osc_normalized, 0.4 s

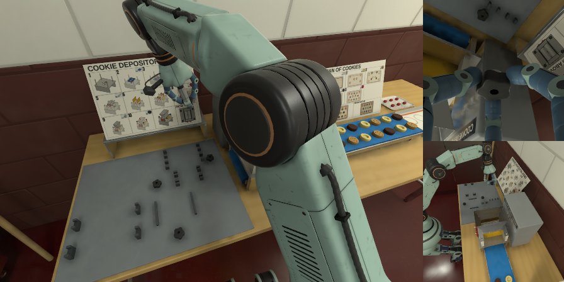R 563 114 1121, 16 -27 -95, 99 3 15, 29, tips 0 -22 146, 20 11 146, -20 11 146. Base. Camera 56 186 1437, 68 -21 -70, -29 -96 0

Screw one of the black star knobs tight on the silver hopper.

[0.000, 0.000, 0.000, 0.000, 0.000, 0.000, 0.79, 0.000, 0.000, 0.000, 0.000, 0.000, 0.000, 0.000, 0.000, 0.000, 0.009, -0.426, 0.000]
